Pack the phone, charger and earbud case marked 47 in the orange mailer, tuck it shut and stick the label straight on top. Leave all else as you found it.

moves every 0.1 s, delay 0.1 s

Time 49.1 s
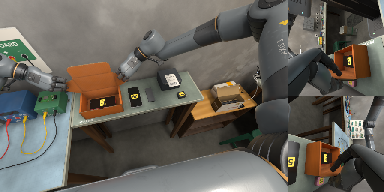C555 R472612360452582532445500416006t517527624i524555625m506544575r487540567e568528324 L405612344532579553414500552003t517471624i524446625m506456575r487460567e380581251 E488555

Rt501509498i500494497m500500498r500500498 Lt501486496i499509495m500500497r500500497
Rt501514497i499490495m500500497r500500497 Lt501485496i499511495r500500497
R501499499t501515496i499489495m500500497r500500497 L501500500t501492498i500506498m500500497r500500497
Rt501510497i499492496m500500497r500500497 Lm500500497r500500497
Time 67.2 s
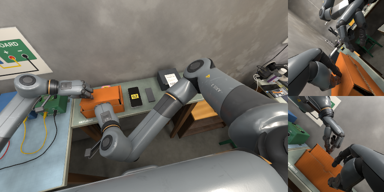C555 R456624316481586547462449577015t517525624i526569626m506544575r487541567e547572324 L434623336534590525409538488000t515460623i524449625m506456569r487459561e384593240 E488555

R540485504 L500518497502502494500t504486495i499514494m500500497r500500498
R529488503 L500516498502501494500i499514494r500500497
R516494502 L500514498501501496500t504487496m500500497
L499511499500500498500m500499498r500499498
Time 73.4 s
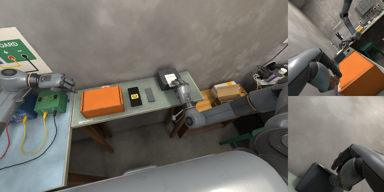C555 R541634366479542588490409541012t517532623i525560624m506561624r487540566e603566302 L411621345547587516414550485000t513458620i524450624m506456569r487459561e385589254 E488555

Rt500503500i500496500m500496500
Rt500504500i500495500m500495500
Rt500504500i499494500m500495500
Rt500504500m500495500 Lt502501501
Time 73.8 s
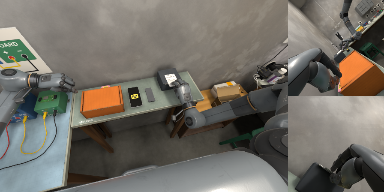C555 R541634366479542588490409541003t517536623i524555625m506555625r487540567e603566302 L411621345547587516414550485000t513458620i524450624m506456569r487459561e385589254 E488555

Rt500504500
Rt500504499i500497499m500498499r500500499
Rt501509496i500494497m500496497r500500497
Rt501513495i499492496m500494496
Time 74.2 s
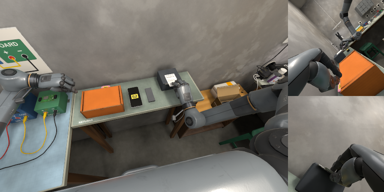C555 R541634366479542588490409541000t517538623i524553625m506553625r487540566e603566302 L411621345547587516414550485000t513458621i524450624m506456569r487459561e386589254 E488555

Rt501512496r500500497
Rr500500497 Li500501500
Rr500500497
Rt501510496r500500497
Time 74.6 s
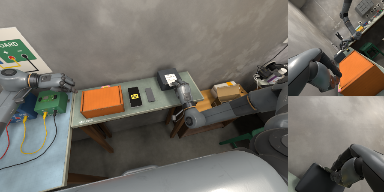C555 R541634366479542588490409541000t517539623i524553625m506553624r487541562e603566302 L411621345547587516414550485000t513458621i524450625m506456569r487459561e386589254 E488555

R500499499r500500497
R500489499
R500478499r500501498
R500472498e508479496
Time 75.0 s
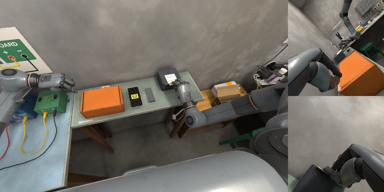C555 R541631366479542588490409541000t517540622i524552624m506553624r487541559e604564301 L411621345547587516414550485000t513458621i524450625m506456569r487459561e386589253 E488555

R500470499
R500466500r500501499
R496464500
R481471495
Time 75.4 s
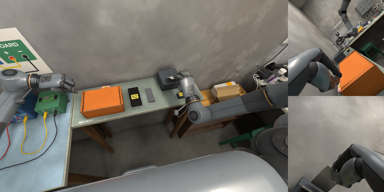C555 R541618366479543588490410541000t517540622i524552624m506553624r487542557e608555298 L411622345547587516414550485000t513458621i524450625m506456569r487459561e386589254 E488555

R465481490e492502510
R454491487500501501500e483514520
R451497486e477524522
R450500485501501501500e474528522
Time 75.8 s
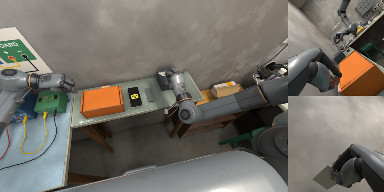C555 R525611361479543588491410542000t517540622i524552624m506553624r487542557e606554301 L411621345547587516414550485000t513458621i524450625m506456569r487459561e385589254 E488555

R450500485t502508497r500501499e470528522
R451499485500501500500e466528520
R451499484e464528517
R451500485500501501500e461529514
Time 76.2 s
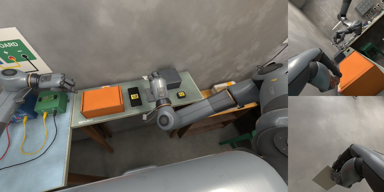C555 R503610354481542589492409541000t517540622i524552624m506552624r486543556e593567311 L411621345547587516414550485000t513458621i524450625m506456569r487459561e385589254 E488555

R451500485500501501500e458527512 L500500500
R450499484e460530505
R450499484500501500500e464539494
R451500485e463538490
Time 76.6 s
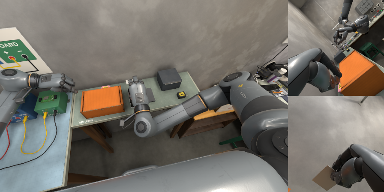C555 R481610348481542589493409541000t517540622i524552624m506552624r486543556e575580315 L411621345547587516414550485000t513458621i524450625m506456569r487459561e386589254 E488555

R452501486500500501500e459529491
R451503487e458527488
R450504488e456523486
R451506489499500500500e454515488
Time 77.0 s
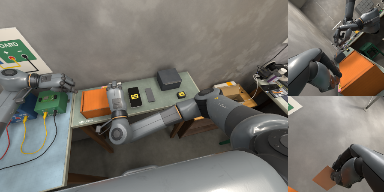C555 R460611342482542589494409542000t517540622i524552624m506552624r486543556e557594311 L411621345547587516414550485000t513458621i524450625m506456569r487459561e386589254 E488555

R454507490
R469515493
R486522495500499500500
R498523495
